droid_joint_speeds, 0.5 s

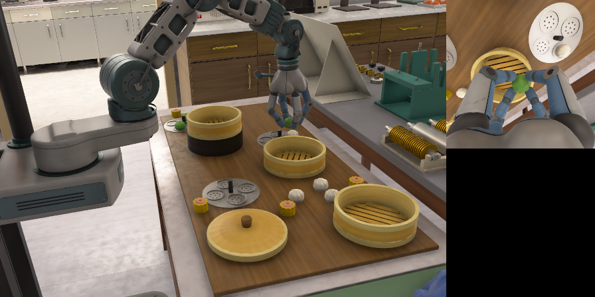R joints -10 -6 38 85 2 54 15, 670 147 843, 5 0 -100, 100 0 5, 32, tips 0 -25 157, 25 0 157, 0 26 157, -26 0 157. Torso joints 538. Base. Camera 214 -960 1306, 20 89 -42, 97 -24 -5

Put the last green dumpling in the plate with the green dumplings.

[-0.28, -0.14, -0.28, 0.32, 0.02, -0.02, 0.40, 0.89, 0.000, 0.000, 0.000, 0.000, 0.000, 0.000, 0.000, 0.000, 0.000, 0.000, 0.000, 0.000, 0.000, 0.000, 0.000, 0.000]
